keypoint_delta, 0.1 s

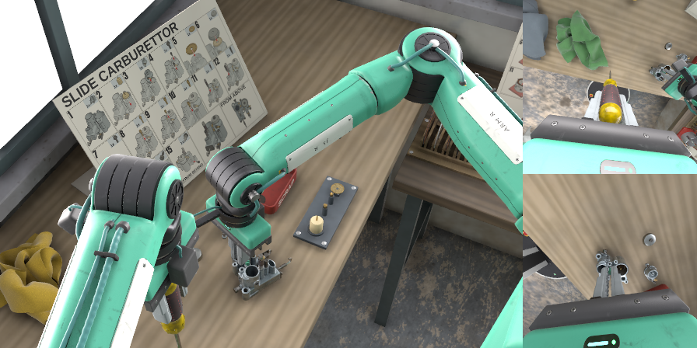R -44 956 634, 0 100 0, -68 0 74, 6. L -119 721 410, 5 100 -2, 41 0 91, 31. Base. Camera 1053, -1 76 65, 100 1 0

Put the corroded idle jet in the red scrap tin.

R506473518495500504503500496 L500500500488499472513499528 B500500500
